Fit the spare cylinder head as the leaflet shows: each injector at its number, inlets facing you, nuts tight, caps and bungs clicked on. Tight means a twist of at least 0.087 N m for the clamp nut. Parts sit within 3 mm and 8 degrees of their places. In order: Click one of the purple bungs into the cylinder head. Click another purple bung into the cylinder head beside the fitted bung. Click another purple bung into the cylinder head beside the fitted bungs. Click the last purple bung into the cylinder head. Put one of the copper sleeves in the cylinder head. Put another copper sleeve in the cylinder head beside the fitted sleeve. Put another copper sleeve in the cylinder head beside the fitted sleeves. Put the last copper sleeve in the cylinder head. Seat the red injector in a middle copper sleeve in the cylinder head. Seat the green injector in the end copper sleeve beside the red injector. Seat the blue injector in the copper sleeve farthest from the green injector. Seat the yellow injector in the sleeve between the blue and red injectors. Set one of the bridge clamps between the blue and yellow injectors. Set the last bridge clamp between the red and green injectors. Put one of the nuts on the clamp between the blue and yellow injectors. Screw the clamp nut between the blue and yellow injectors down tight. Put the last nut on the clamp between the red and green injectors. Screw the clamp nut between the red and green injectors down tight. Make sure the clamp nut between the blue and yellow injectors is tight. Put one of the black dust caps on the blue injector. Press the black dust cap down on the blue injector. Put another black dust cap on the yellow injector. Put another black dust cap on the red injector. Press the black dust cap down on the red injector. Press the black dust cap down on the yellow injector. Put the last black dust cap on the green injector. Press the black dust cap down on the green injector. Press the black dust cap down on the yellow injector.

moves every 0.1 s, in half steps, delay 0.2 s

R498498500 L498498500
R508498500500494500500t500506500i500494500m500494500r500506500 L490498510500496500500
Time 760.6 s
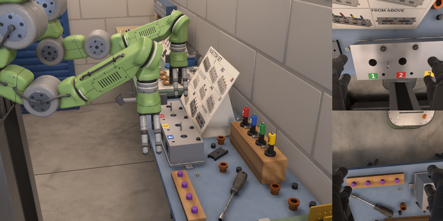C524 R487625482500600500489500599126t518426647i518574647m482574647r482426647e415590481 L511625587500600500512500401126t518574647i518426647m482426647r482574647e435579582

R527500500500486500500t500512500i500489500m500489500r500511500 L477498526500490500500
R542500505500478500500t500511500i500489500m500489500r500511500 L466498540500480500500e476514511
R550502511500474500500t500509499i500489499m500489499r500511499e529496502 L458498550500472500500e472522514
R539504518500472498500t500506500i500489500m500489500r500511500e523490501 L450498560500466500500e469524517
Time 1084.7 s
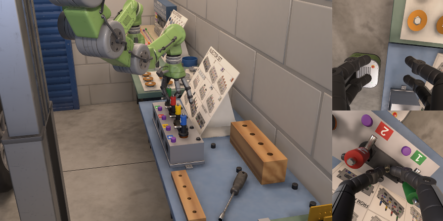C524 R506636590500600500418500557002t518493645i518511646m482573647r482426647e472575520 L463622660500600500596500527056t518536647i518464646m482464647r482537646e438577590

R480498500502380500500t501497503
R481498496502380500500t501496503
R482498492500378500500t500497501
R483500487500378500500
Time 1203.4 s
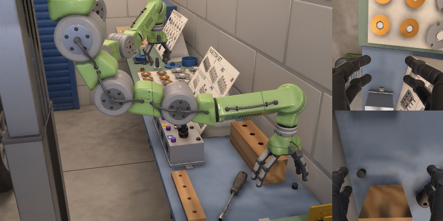C524 R584658477500600500402500482126t519427647i518573647m482573646r482427647e506594472 L489622671500600500596500527056t518536647i518464646m482464647r482537646e453587609

R500500498
R500510498e504512501
R498526498e504518501
R498534498e502514502
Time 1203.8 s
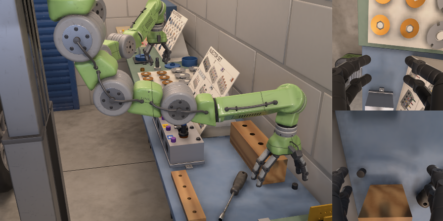C524 R584658477500600500402500482126t519427647i518573647m482573646r482427647e506595472 L489622671500600500596500527056t518536647i518464646m482464647r482537646e453587609

R498532498
R497528497
R498520498
R498512498
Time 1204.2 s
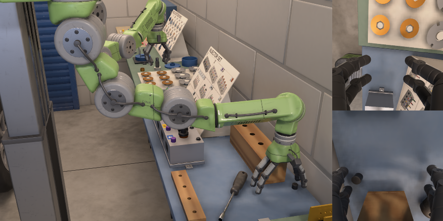C524 R584665477500600500402500482126t519427647i518573647m482573646r482427647e507597473 L489622671500600500596500527056t518536647i518464646m482464647r482537646e453587609

R498506498
R497504497
R497502495
R494500491
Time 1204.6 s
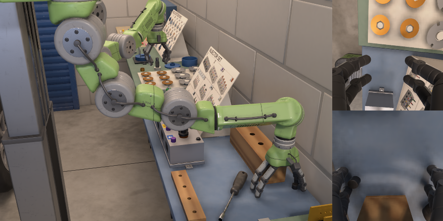C524 R584668477500600500402500482126t519427647i518573647m482573646r482427647e506598472 L489622671500600500596500527056t518536647i518464646m482464647r482537646e453587609

R489498486
R486498483
R487498480
R487500480
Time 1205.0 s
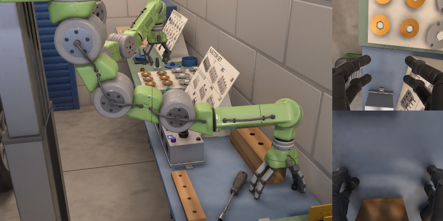C524 R582668475500600500402500481126t519427647i518573647m482573646r482427647e505599472 L489622671500600500596500527056t518536647i518464646m482464647r482537646e453587609

R488498482
R486500483
R486500483
R486498483
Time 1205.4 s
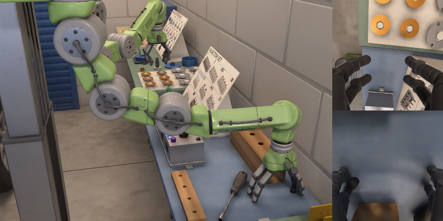C524 R580668472500600500402500482126t519427647i518573647m482573646r482427647e503600470 L489622671500600500596500527056t518536647i518464646m482464647r482537646e453587609

R487498480
R487500480
R488500482
R486500485
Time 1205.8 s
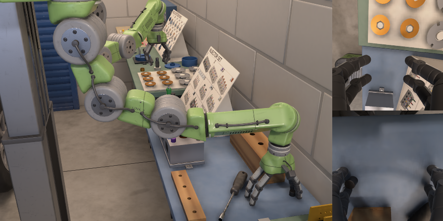C524 R577668467500600500402500482126t519427647i518573647m482573646r482427647e500602468 L488622671500600500596500527056t518536647i518464646m482464647r482537646e453587609

R488498484
R493498487
hold
R498496498
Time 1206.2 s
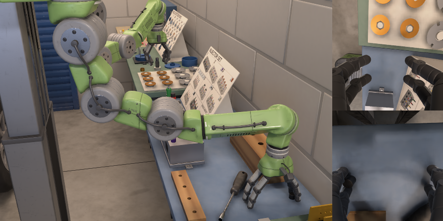C524 R575668465500600500402500482126t519427647i518573647m482573646r482427647e498603467 L489622671500600500596500527056t518536647i518464646m482464647r482537646e453587609

R498490500
R498482498
R498470498
R498472498
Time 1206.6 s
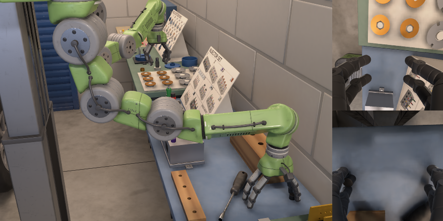C524 R575667465500600500402500482126t519427647i518573647m482573646r482427647e498603467 L489622671500600500596500527056t518536647i518464646m482464647r482537646e453587609

R498484498
hold
hold
hold
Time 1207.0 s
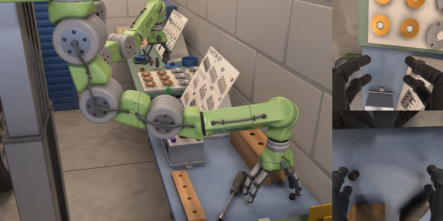C524 R575662464500600500402500482126t519427647i518573647m482573646r482427647e498601467 L489622671500600500596500527056t518536647i518464646m482464647r482537646e453587609

Rt500505499i500495499m500494500r500505499
Rt500511499i500490499m500488500r500510499
Rt500511499i500489499m500488500r500511499
Rt500510500i500489500m500488500r500511500
Rt500507500i500488500m500488500r500512500
Rt500505500i500488500m500488500r500512500
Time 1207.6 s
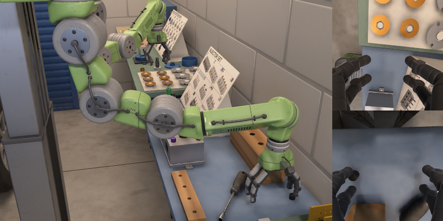C524 R575662464500600500402500482108t519438646i518562646m482561647r482438646e498601467 L488622671500600500596500527056t518536647i518464646m482464647r482537646e453587609

Rt500505500i500488500m500488500r500512500
Rt500506500i500488500m500488500r500512500
Rt500508500i500488500m500488500r500512500
Rt500509500i500488500m500488500r500512500
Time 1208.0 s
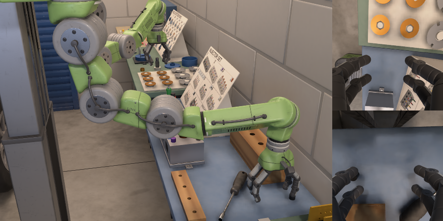C524 R575662464500600500402500482089t519445646i518550646m482549647r482450646e498601467 L489622671500600500596500527056t518536647i518464646m482464647r482537646e453587609

Rt500509500i500488500m500488500r500512500
Rt500509500i500490500m500495500r500511500
Rt500509500i500495500m500495500r500505500
Rt500512500i500496500m500496500r500504500
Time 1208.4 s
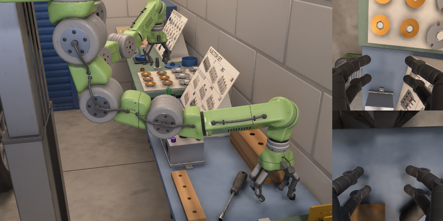C524 R575662464500600500402500482065t519455646i518536647m482535647r482464647e498601467 L489622671500600500596500527056t518536647i518464646m482464647r482537646e453587609

Rt500501500m500498500
Rt500508499i500485497m500486497r500515497
Rt500502500i500499500m500499500r500501500
Rt500505500
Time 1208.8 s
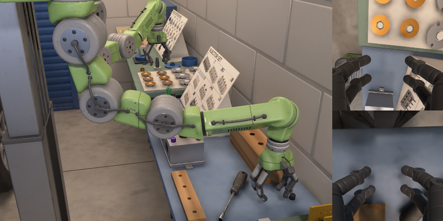C524 R575662464500600500402500482048t519466647i518530647m482530647r482470647e498601467 L489622671500600500596500527056t518536647i518464646m482464647r482537646e453587609

Rt500502500
Rt500502500
R500492500500498500500
R504480501500492500500
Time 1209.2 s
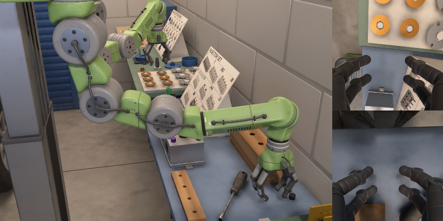C524 R575662464500600500402500482042t519470646i518528646m482528647r482472646e498601467 L489622671500600500596500527056t518536647i518464646m482464647r482537646e453587609

R511474504500486500500
R518478508500480500500
R523486511500476500500
R523492511500470500500
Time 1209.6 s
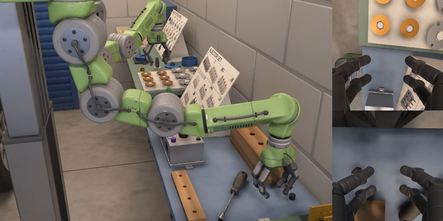C524 R576659465500600500403500476042t519471646i518529647m482529647r482472647e499599467 L488622671500600500596500527056t518536647i518464646m482464647r482537646e453587609

R521496510500466500500
R521498510500466498500
R521498510500466498500
R521498510500468500500
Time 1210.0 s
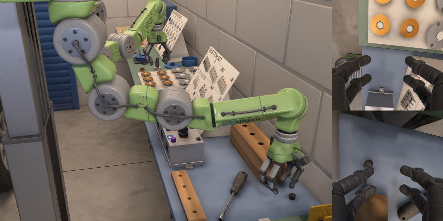C524 R581657468499600500410499456042t519471646i518529647m482529647r482472647e504595469 L489622671500600500596500527056t518536647i518464646m482464647r482537646e453587609

R521500510502474500500
R523502511502486498500
R518500508
hold
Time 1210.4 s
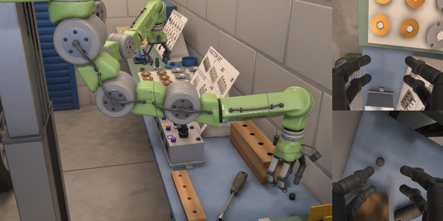C524 R586657470499600500423499437042t519471646i518529647m482529647r482472647e509592470 L488622671500600500596500527056t518536647i518464646m482464647r482537646e453587609

R500498500500500500500
hold
hold
hold
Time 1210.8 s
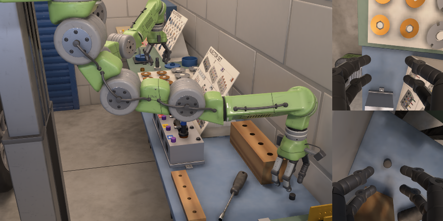C524 R589658472500600500424500435042t519471646i518529647m482529647r482472647e512590470 L489622671500600500596500527056t518536647i518464646m482464647r482537646e453587609

R498524498t500505500i500494500m500494500r500506500
R498546498t500510500i500489500m500489500r500511500
R496550499t500511500i500488500m500488500r500512500
R498536498t500511500i500488500m500488500r500512500
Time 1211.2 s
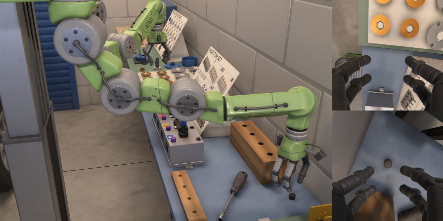C524 R589659472500600500424500435040t519472646i518528647m482528647r482472647e512591470 L488622671500600500596500527056t518536647i518464646m482464647r482537646e453587609

R498520498t500506501i500495500m500495500r500505500
Rt500504499i500494498m500493498r500506498
Rt500506497i500490496m500490496r500509496
Rm500491496
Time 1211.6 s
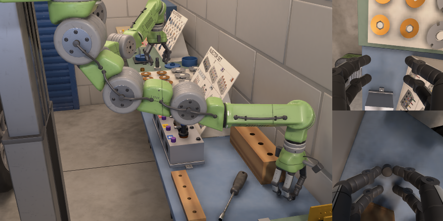C524 R589668472499600500424499435015t519484647i518515647m482515647r482485647e513593470 L489622671500600500596500527056t518536647i518464646m482464647r482537646e453587609

Rt500507498i500490497m500493498r500508498
Rr500504499
hold
R498498498m500497499
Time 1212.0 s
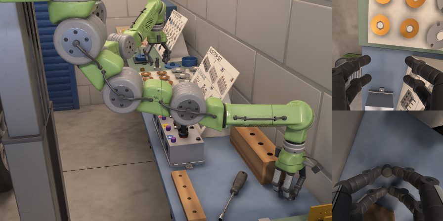C524 R589668472500600500424500435013t519485646i518514646m482507644r482493644e512593470 L489622671500600500596500527056t518536647i518464646m482464647r482537646e453587609

hold
R498494498
R498478498
R498458498
R498432498500502500500
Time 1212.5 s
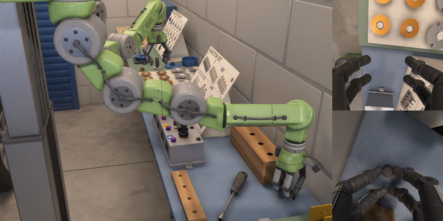C524 R589667472500600500424500435013t519485646i518514646m482507644r482493644e512593470 L489622671500600500596500527056t518536647i518464646m482464647r482537646e453587609

R498412498500504500500
R498402498500504500500
R498400498500504502500
R500398498500504502500
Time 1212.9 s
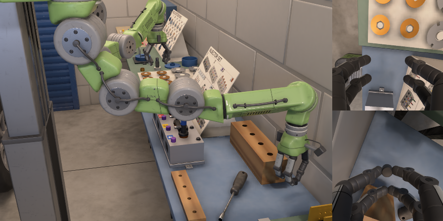C524 R589649472501600500423500437013t519485646i518514646m482507644r482493644e511588470 L488622671500600500596500527056t518536647i518464646m482464647r482537646e453587609

R498398500500504502500
R488404511500504502500
R477412528
R460440552500504502500e477470526
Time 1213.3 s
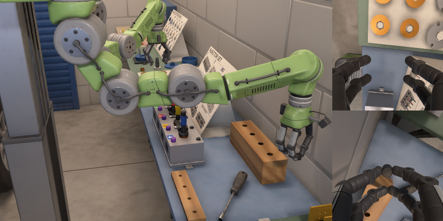C524 R589631472501600500421500439013t519485646i518514646m482507644r482493644e512581470 L489622671500600500596500527056t518536647i518464646m482464647r482537646e453587609

R445470576500506502500
R436492588
R434500590498504502500
R436500590500504502500
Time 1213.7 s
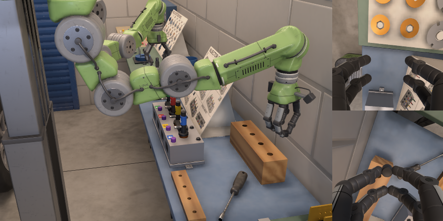C524 R580620485501600500419501441013t519485646i518514646m482507644r482493644e506575475 L488622671500600500596500527056t518536647i518464646m482464647r482537646e453587609

R436500590500504502500
R436500588500504502500
R436500588500504502500
R436500590500504502500
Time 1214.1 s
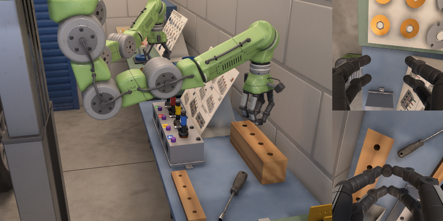C524 R565620506501600500417500444013t519485646i518514646m482507644r482493644e494580484 L489622671500600500596500527056t518536647i518464646m482464647r482537646e453587609

R434500590500504502500
R436500588500504502500
R436500588502504502500
R438500588502504502500
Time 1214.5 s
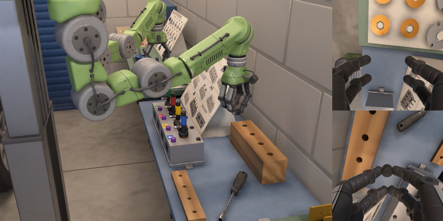C524 R552620526500600499416500446013t519485646i518514646m482507644r482493644e487581491 L488622671500600500596500527056t518536647i518464646m482464647r482537646e453587609

R435500586500504502500
R435498586500504500500
R435498586502506500500
R438498588
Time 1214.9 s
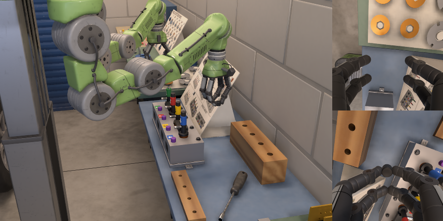C524 R540620543500600499414500449013t519485646i518514646m482507644r482493644e483582497 L489622671500600500596500527056t518536647i518464646m482464647r482537646e453587609

R438498588502504502500
R436500588
R436498588502504500500
R437498586502504500500
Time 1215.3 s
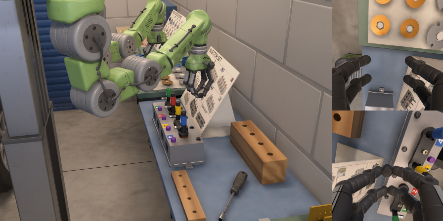C524 R527620562500600499412500452013t519485646i518514646m482507644r482493644e480583506 L488622671500600500596500527056t518536647i518464646m482464647r482537646e453587609

R437498586502504500500
R437498586502504500500
R437498586502504500500
R441498583502504502500
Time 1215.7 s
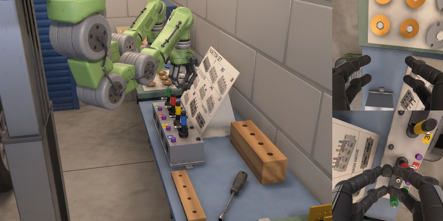C524 R513620582500600499411500454013t519485646i518514646m482507644r482493644e477583517 L489622671500600500596500527056t518536647i518464646m482464647r482537646e453587608

R445496576
R456496559502502500500
R468498540
R484498518
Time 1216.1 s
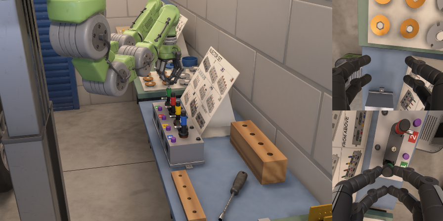C524 R501620599500600499410499456013t519485646i518514646m482507644r482493644e473581530 L489622672500600500596500527056t518536647i518464646m482464647r482537646e453587608

hold
hold
hold
R499498496502500500500
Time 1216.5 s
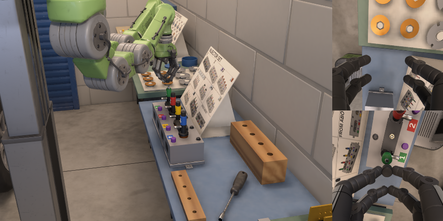C524 R498620603500600499410500457013t519485646i518514646m482507644r482493644e472580534 L489622671500600500596500527056t518536647i518464646m482464647r482537646e453587608

hold
R499502494
R502506489
R505512487
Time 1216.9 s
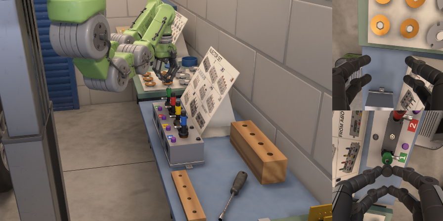C524 R499621603500600500410500457013t519485646i518514646m482507644r482493644e472581534 L488622671500600500596500527056t518536647i518464646m482464647r482537646e453587608

R503512487
R500512492
R499510496
R499512496
